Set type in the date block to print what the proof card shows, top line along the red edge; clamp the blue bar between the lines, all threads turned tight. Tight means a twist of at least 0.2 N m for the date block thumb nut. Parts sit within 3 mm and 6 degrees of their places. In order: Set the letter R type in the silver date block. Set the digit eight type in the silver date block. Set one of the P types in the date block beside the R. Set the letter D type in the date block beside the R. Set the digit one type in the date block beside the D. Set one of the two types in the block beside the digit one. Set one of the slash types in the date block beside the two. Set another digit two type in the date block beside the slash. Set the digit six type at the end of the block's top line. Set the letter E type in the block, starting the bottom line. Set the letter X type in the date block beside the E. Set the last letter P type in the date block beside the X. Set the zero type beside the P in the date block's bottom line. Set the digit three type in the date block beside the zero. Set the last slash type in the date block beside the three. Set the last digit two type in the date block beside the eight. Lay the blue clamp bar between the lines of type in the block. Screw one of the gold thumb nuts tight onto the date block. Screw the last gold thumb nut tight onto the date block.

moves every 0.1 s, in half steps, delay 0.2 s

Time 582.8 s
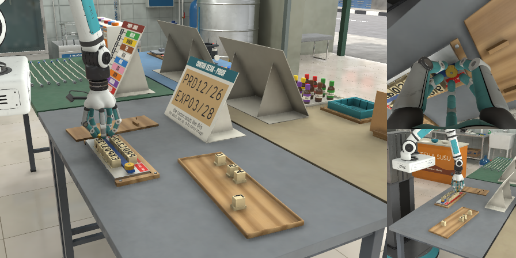C520 R427620574500600500578500562036t500474646i525492646m515521646r485521646l475492646e409463539

hold
R499502497500502500500t500503500i497501500m498498500r502497500l503501500
R502504497500504500500t500505500i496501500m497497500r503496500l504501500
R501502498500510500500i496501500m497496500l504501500
R499500497500518500500t500505500i495501500m497496500r503496500l504501500
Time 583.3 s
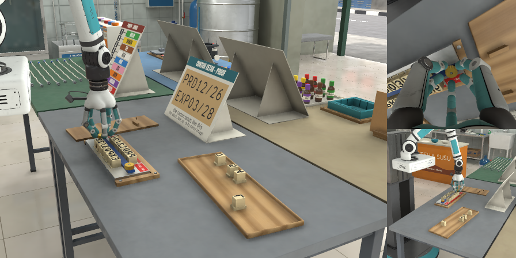C520 R427621574500600500578500563034t500475646i524492647m515520646r485520647l476493646e410464539

R499498497500530500500t500503500i495502500m497496500r503496500l504501500
R499498497501542498500t500499500i500501500m497496500l504501500
R498498499501556498500t500505497i493503496m496495497r504495497l506502497
R498498499500560500500t500516491i479508486m487483487r512484487l519506488
